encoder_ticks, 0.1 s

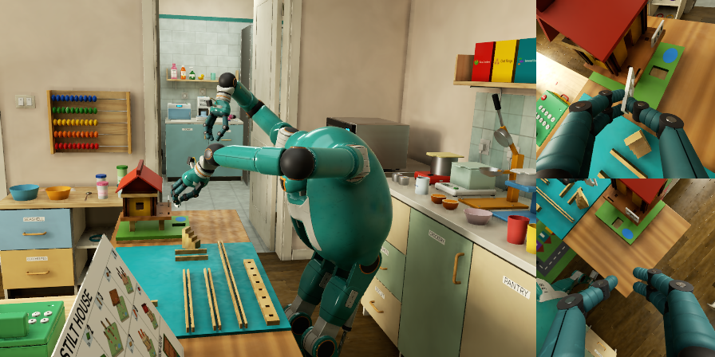R joints 109 111 -52 122 -57 91 -75, 361 -304 326, 30 21 -93, 53 -84 -2, 21, tips 0 -20 146, 12 18 146, -12 18 147. L joints 103 58 -76 101 -92 44 -100, 573 -3 161, 37 -59 -72, -93 -27 -25, 0, tips 0 6 144, 12 -7 146, -12 -6 145. Torso joints 444. Base. Camera 922 1543 578, -39 -90 -21, -92 39 3
3291,3306,1458,3441,1403,3079,1192,21,0,-20,146,12,18,146,-12,18,147,3224,2704,1180,3201,1006,2545,916,0,0,6,144,12,-7,146,-12,-6,145,444,0,0,2048

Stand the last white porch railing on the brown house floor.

3291,3306,1458,3441,1403,3079,1191,20,0,-20,146,12,18,146,-12,18,147,3205,2663,1207,3156,1059,2522,766,0,0,-12,134,12,12,136,-12,9,138,444,0,0,2048
